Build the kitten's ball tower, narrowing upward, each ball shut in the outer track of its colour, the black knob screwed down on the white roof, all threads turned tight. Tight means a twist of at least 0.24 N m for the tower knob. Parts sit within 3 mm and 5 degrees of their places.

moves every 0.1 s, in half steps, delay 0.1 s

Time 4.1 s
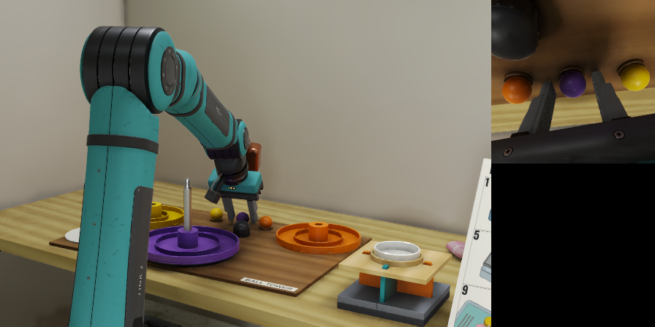C512 R499620675516587546405500532044

hold
R499496498500500500483
hold
hold
hold
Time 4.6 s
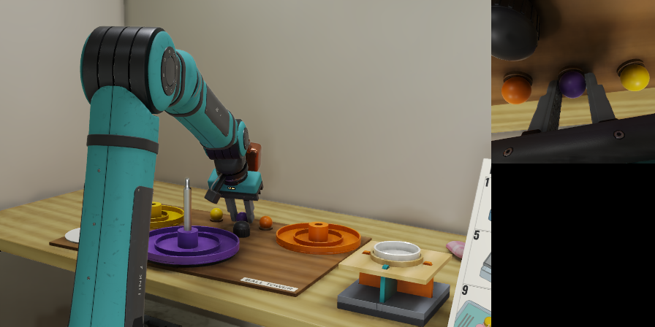C512 R499620675516587546405500532029

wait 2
R502478492
R504460482
R506436456502496500500
R509424428504490501500
R510422398504482499500
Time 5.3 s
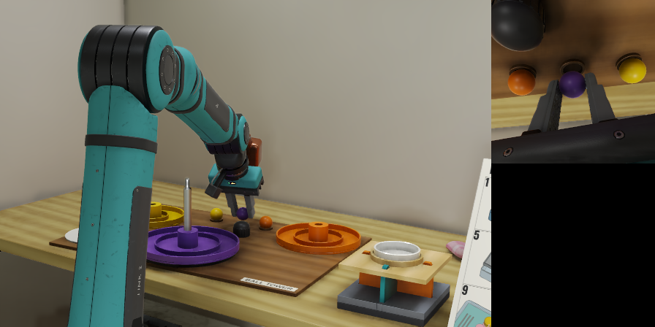C512 R500615672515587546405500531029

R509424375506476499500
R500436360506470499500
R492446352508468500500
R480458351508466500500
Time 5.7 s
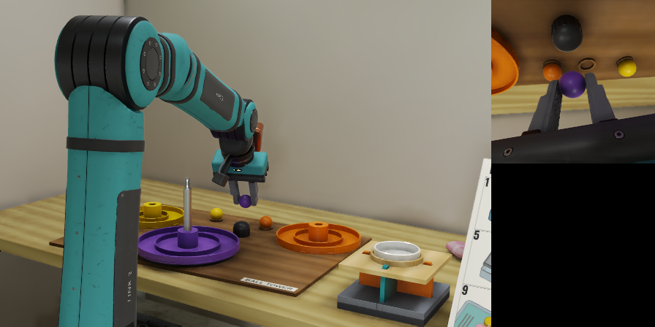C512 R501604653509586551402499519029

R468468350508464500500
R453478351506464499500
R440488354506464499500
R429500360506466499500
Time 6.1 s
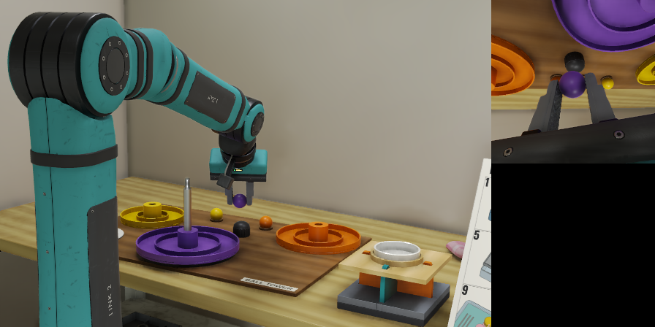C512 R496599631499583555400499500029

R419510366506470499500
R416526379506474499500
R418538396504480501500
R435548427502486500500
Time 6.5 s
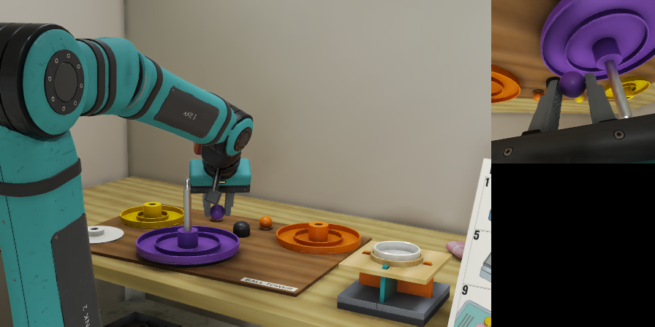C512 R484601610491581558401500484029

R455548456
R474536479
hold
hold
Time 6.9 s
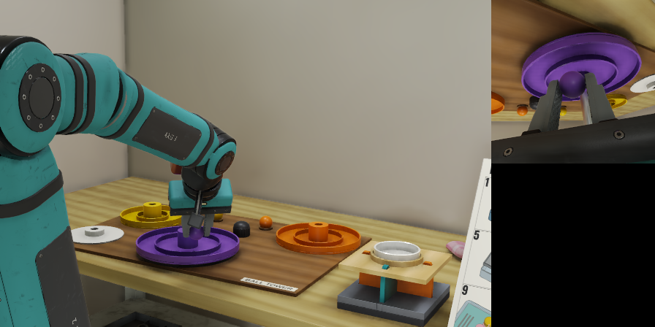C512 R477608603488581558402500480029

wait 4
R498498500
hold
hold
R498512508
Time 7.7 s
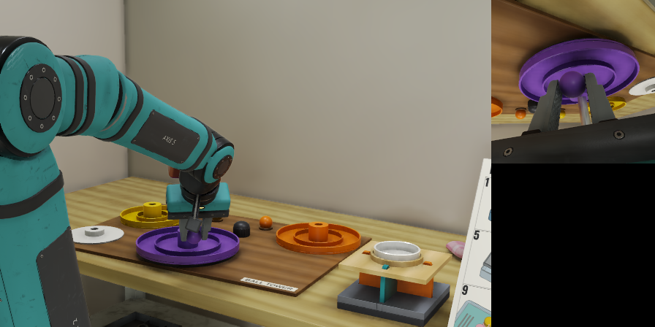C512 R477609603488581558402500480029

R497526514
R496538516
R495540511
R497536505
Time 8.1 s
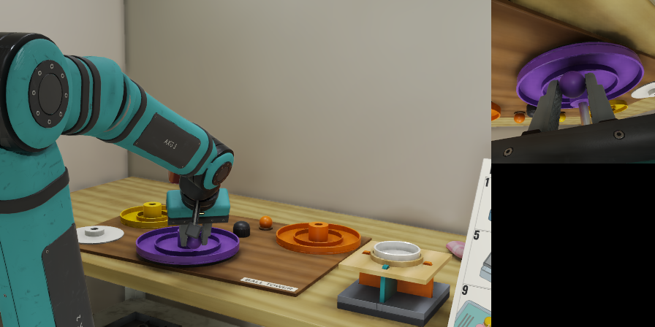C512 R476613605488581557402500480029

R498528501
hold
R499508498
hold
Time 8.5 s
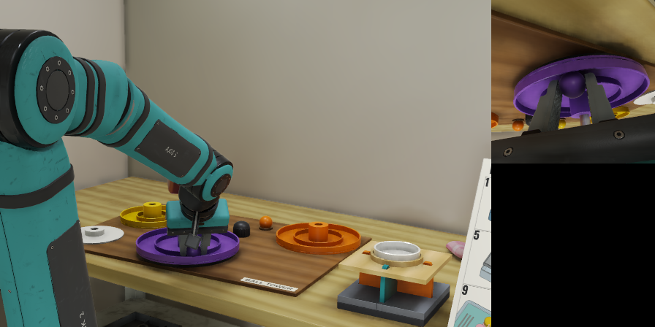C512 R476617606488581558402500480029

hold
hold
R500500498500500500511
hold
hold
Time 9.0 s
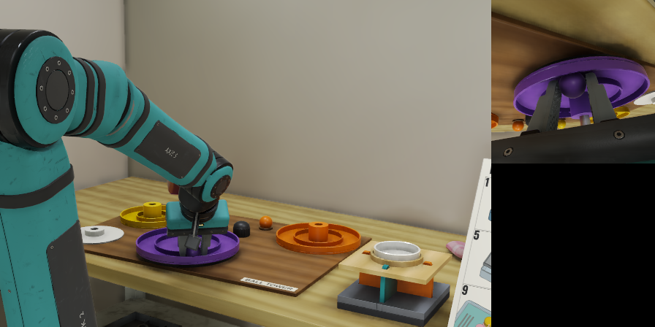C512 R476617606488581558402500480040

hold
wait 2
R502480499
R509462498
R528440505498506500500
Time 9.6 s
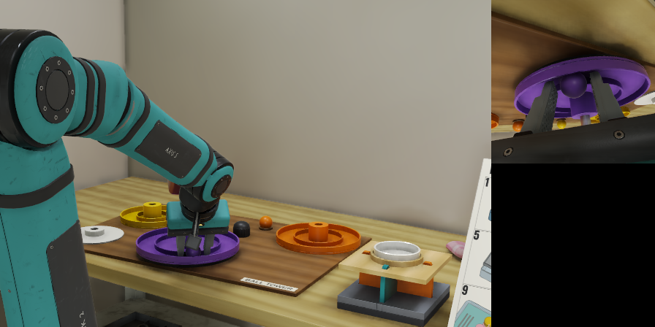C512 R477616606488581558402500480040

R550426516498514501500
R577422533494524501500
R596428545493532503522
R612440557491540502500
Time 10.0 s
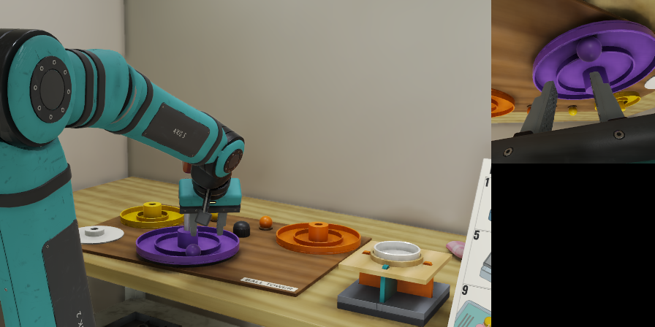C512 R486605610493582556401499489053

R619450563489544502500
R622460566490546500500
R622468568488546499500
R623476570490548500500
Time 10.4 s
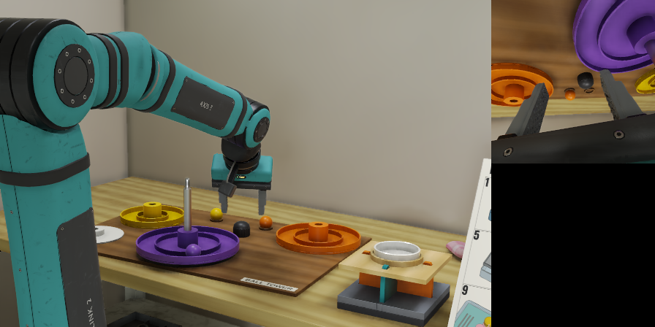C512 R505598620505585552401498513062

R623484572490548500500
R624492575490546500500
R622502574490542500500
R612514572492534500500
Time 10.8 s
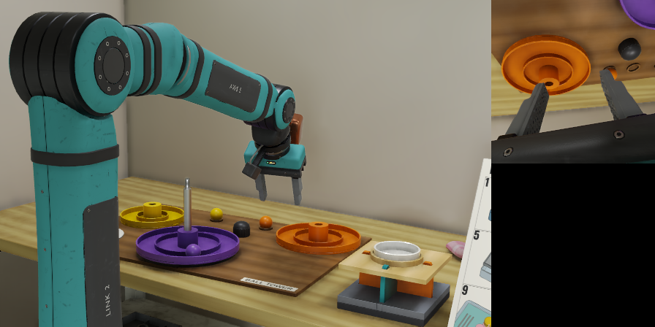C512 R524596631516588544407498537062

R598526564494528499500
R572534550496518499500
R547534534
R526526519
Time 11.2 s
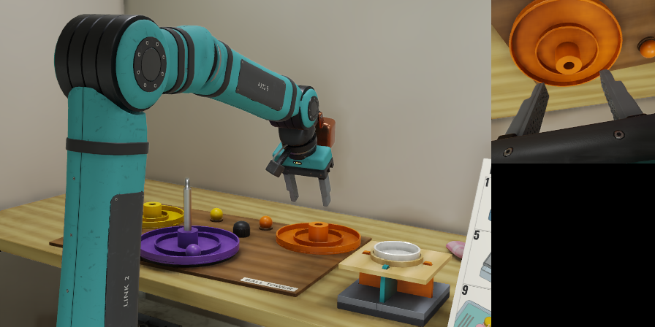C512 R537601640521590539412500548062

R510512509
R503504503
hold
hold
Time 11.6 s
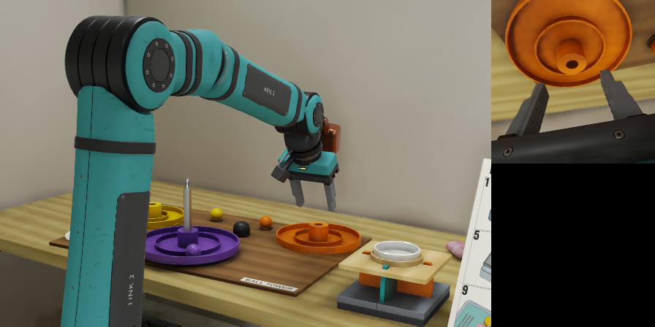C512 R538603641521590539412500548062

R501512502
R505526505
R507544512
R509554514
R508554516
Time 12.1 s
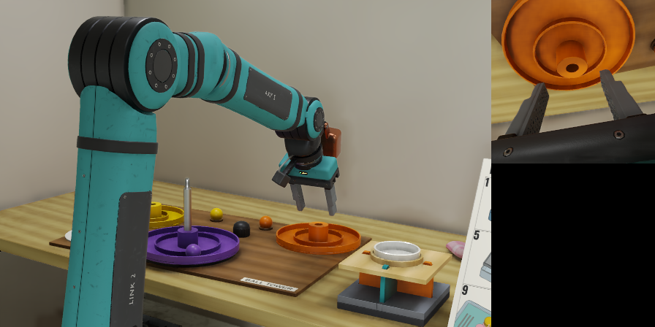C512 R539608643521590539412500548062

R507550514
R506540510
R504530507
R503520503
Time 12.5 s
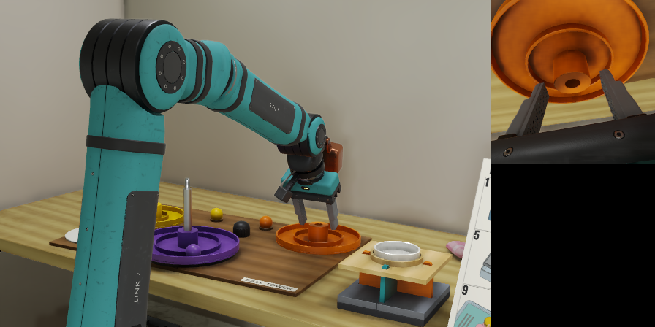C512 R540615645521590539412500548062

hold
hold
hold
hold
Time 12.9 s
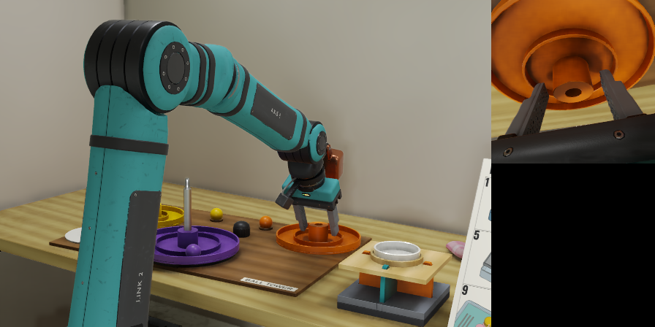C512 R541618646521590539412500548062

hold
R500496498
hold
hold
R500496498500500500475
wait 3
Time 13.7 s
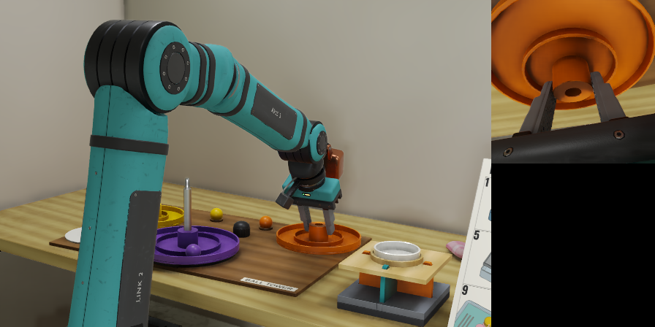C512 R541618646521590539412500548041

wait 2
R497480495
R491462494
R476434490
R460416486500498500500
R441400480500496500500
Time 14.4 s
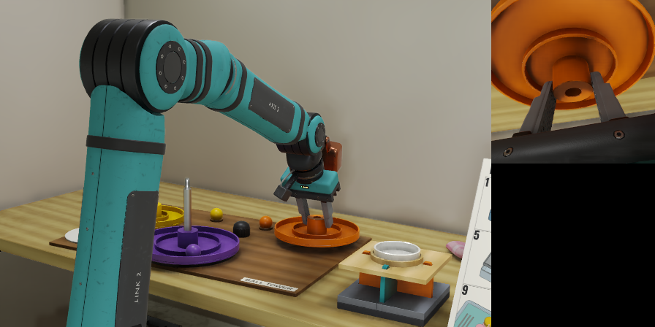C512 R538610645521590539412500548041

R427390477502494500500
R416388474502492500500
R408390472500492500500
R403396469500490500500
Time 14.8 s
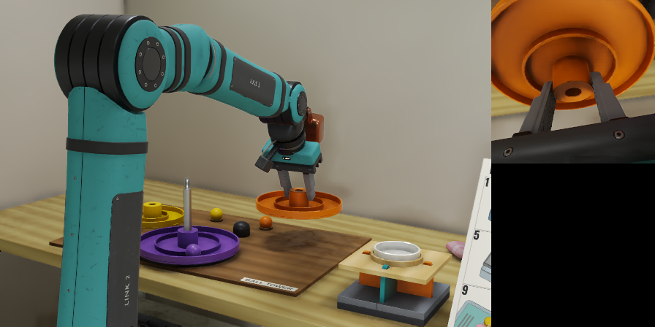C512 R526594642520589540411500545041

R397402467500490500500
R393406466500490500500
R389412465500492500500
R383422466500492500500
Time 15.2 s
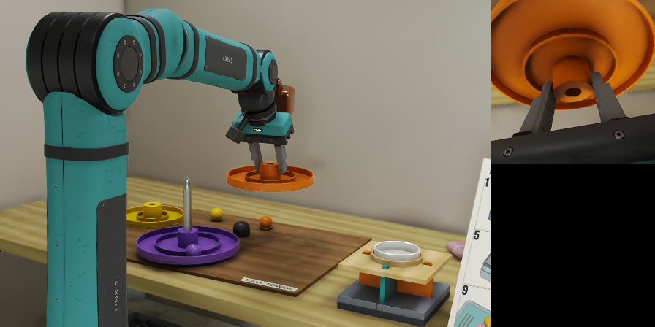C512 R510580637518590541409500540041

R377434463500492502500
R371456461500492502500
R370478461501492502500
R375502462
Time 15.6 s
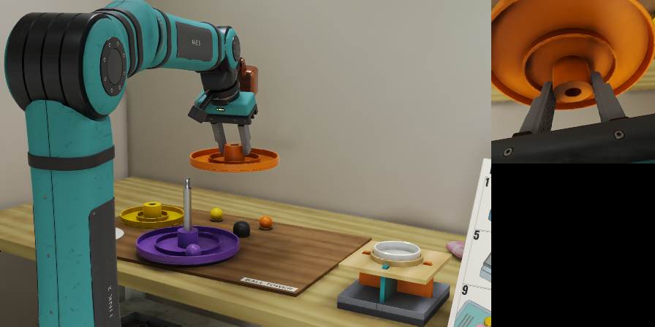C512 R491572632516590541407500537041

R387518465502494500500
R410522470
R431516477
R458508486
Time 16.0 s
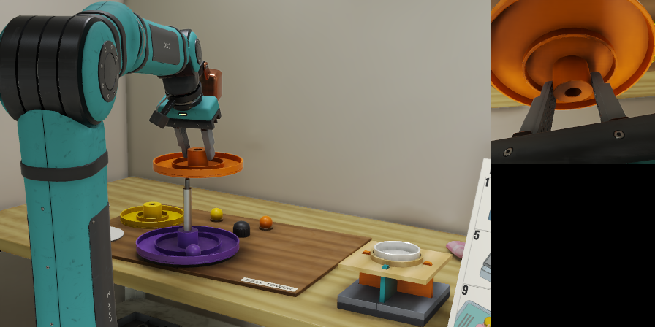C512 R475575627516589542406500534041

hold
hold
hold
hold
R499508498
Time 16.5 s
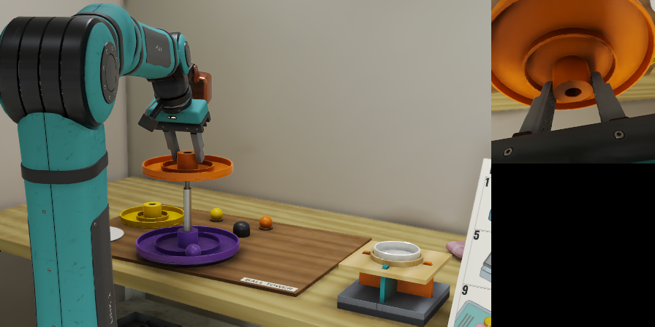C512 R473575627515589542406500534041

R499518498
R499530498
R499534498
R499534496500500500500
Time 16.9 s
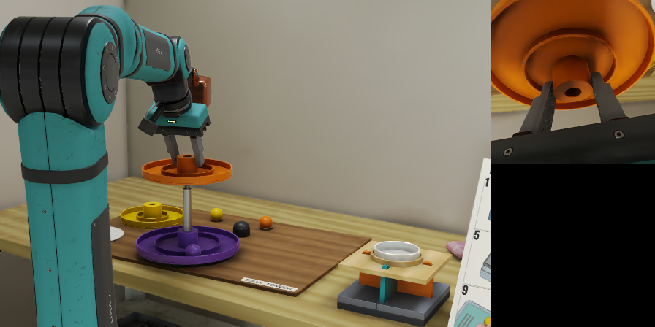C512 R473579627515589542406500534041

R499536496
R499542496
R499550498
R499564498
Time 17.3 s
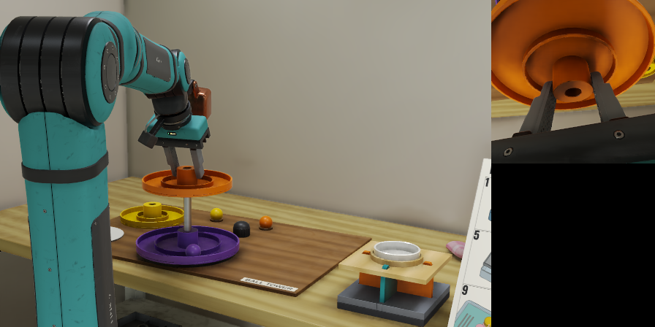C512 R472585627515589542406500534041

R500572498
R501574496
R501568496
R499558496
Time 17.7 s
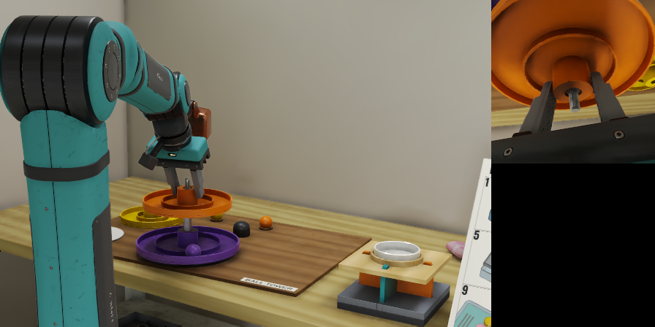C512 R473597627515590542406500534041

R499546496
R499536498
R499526498
R499516498
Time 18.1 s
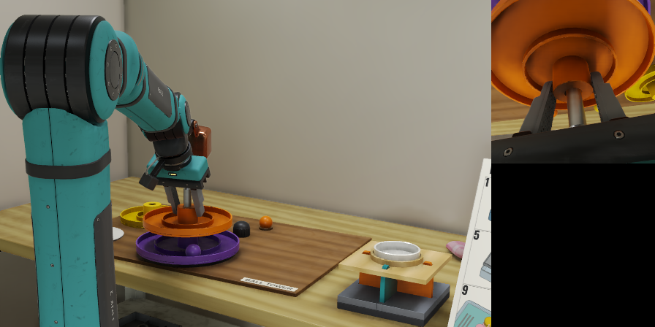C512 R473604627515589542406500534041

hold
hold
hold
hold
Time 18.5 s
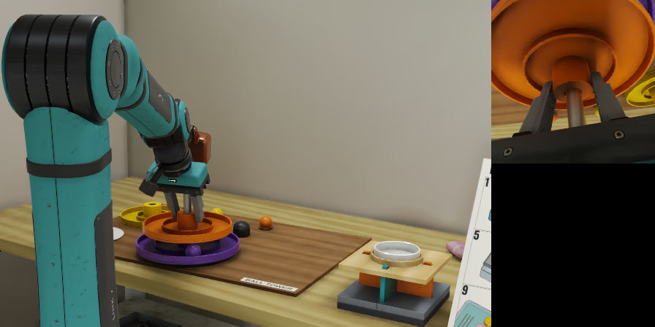C512 R472606627515590542406500534041

R500498498500500500517
hold
hold
hold
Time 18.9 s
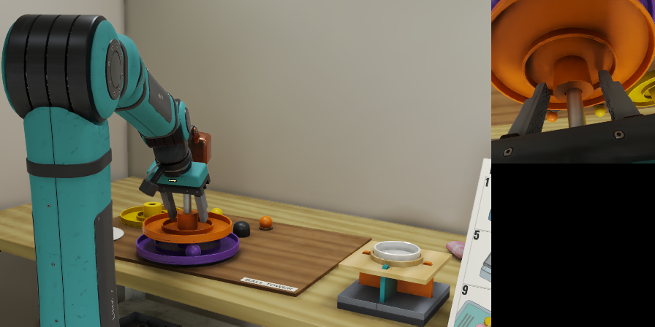C512 R473606627515590542406500534058

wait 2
R497480493
R497462493
R503442505
R513434522
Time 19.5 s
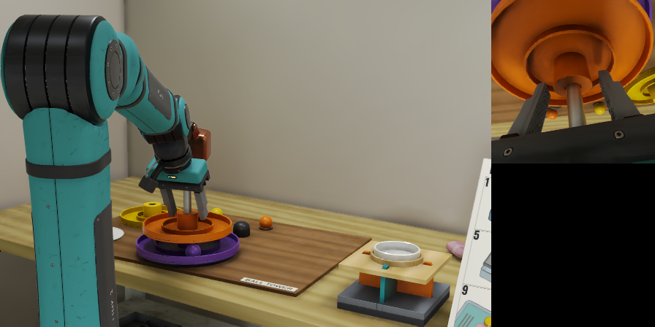C512 R472602626515590542406500534058

R528438554
R545450581500498500486
R560470601
R574486610
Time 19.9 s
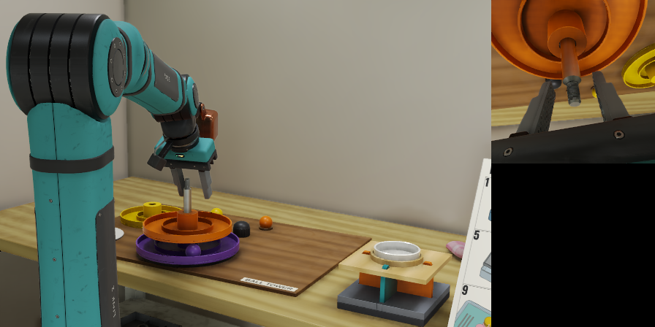C512 R478594637515590542406500534044

R585500609502498499500
R597508601502498499500
R607518587502496499500
R614526572
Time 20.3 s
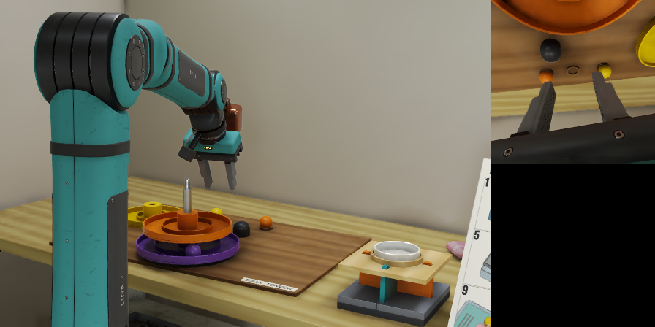C512 R492595653514590542405500532044

R610538555
R599546542
R573548530
R548542522502500499500
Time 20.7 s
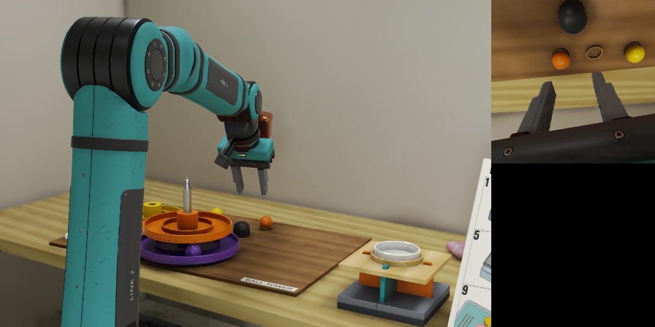C512 R508602661514590542405500531044

R526528512
hold
hold
R500500498
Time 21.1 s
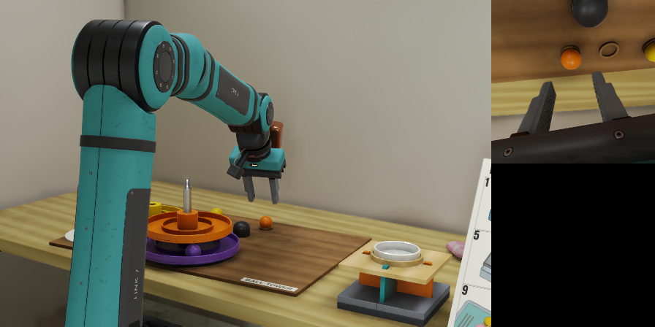C512 R511606663514589543405500531044

hold
hold
R501512502
R503526507
R505546514
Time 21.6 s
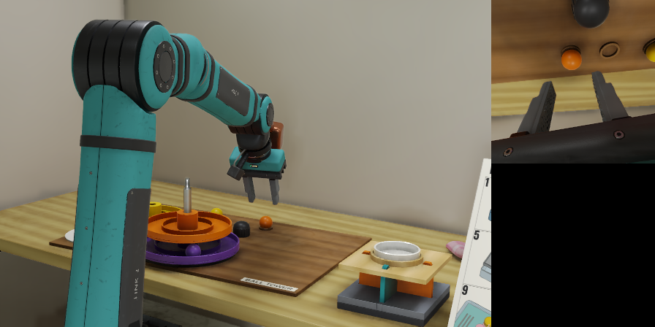C512 R511607663514589543405500532044

R506556518
R506556518
R505550515
R504540511
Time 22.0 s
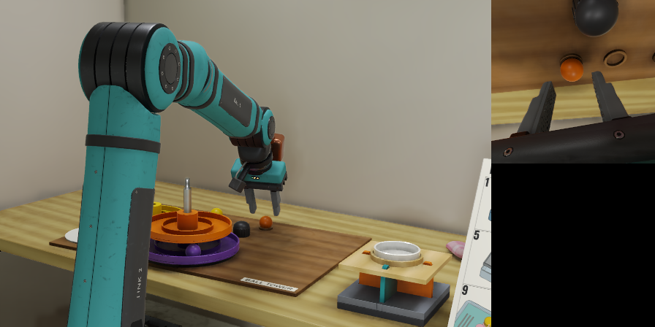C512 R512615666514589543405500532044

R502528509
R501518504
hold
hold
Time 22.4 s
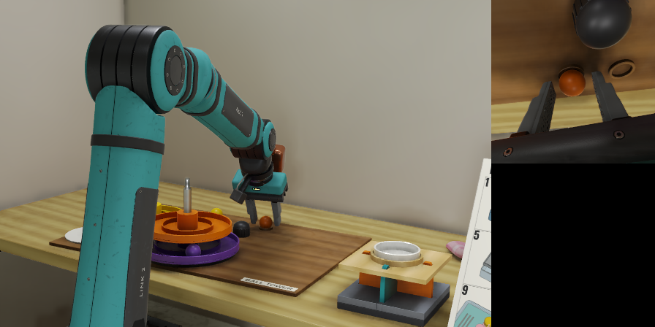C512 R513620668514589543405500532044

R500498498
hold
hold
R500496498500500500482
hold
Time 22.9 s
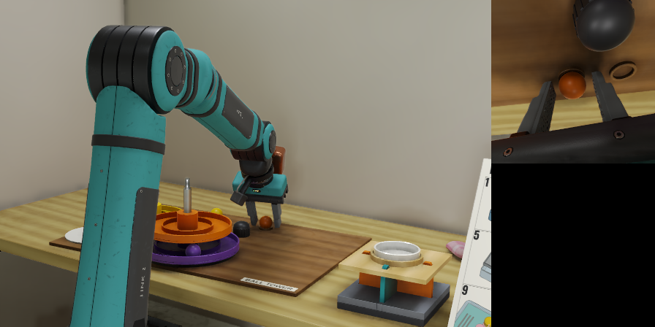C512 R513621668514589543405500532032

hold
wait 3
R497482493
R494464484500498500500
R482440463500494500500
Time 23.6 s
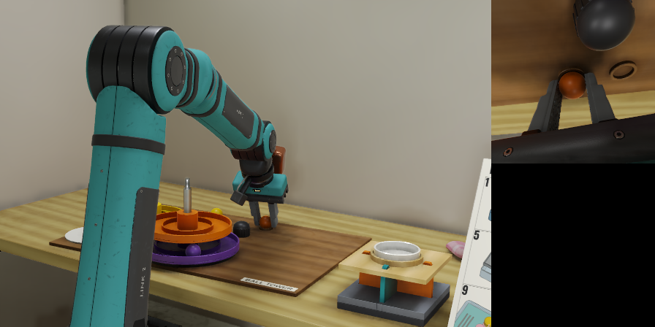C512 R513620668514589543405500531029

R471424442500488500500
R460416418500482500500
R451416402500476500500
R444420390500472502500
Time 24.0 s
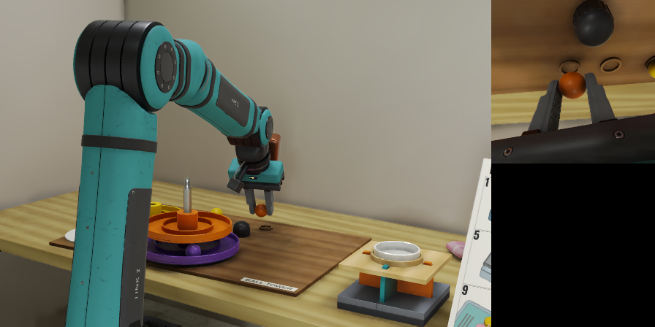C512 R508609659512589544403500525029

R440426383500468502500
R437432378498466501500
R433440375498464500500
R432448373498464500500
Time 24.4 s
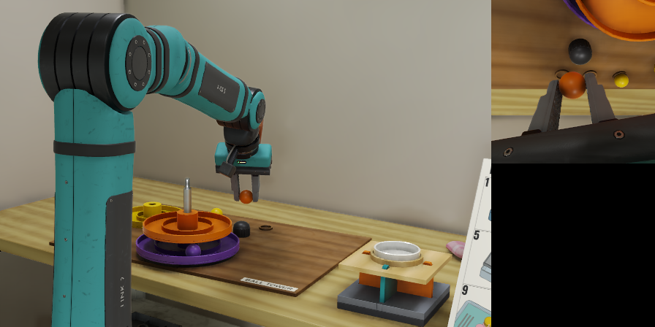C512 R499598642504589545400500509029

R430456372498464501500
R426468371498468501500
R423484375498470501500
R423508385500474502500
